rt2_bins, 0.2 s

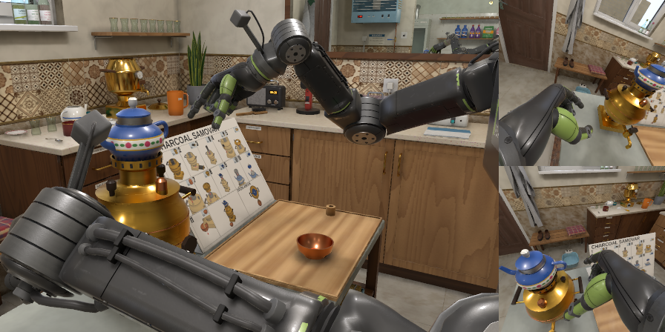R 608 -97 1124, 40 45 -80, 75 -66 1, 72, tips 15 -12 123, 15 105 124, 6 44 74, -10 40 66, -22 39 60. L 592 296 1034, 7 -81 -58, -100 -9 0, 24, tips 15 -20 124, 15 -74 125, 7 -44 74, -10 -40 66, -22 -39 59. Base. Camera 250 688 1279, 30 -91 -28, -95 -32 0

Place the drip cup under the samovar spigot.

0 104 106 108 125 133 122 65 128 128 128 128 128 128 128 128 128 128 128 128 128 128 128 128 128 128 128 128 128 190 128 128 128 128 128 128 128 128 128 128 128 128 128 128 128 128 128 128
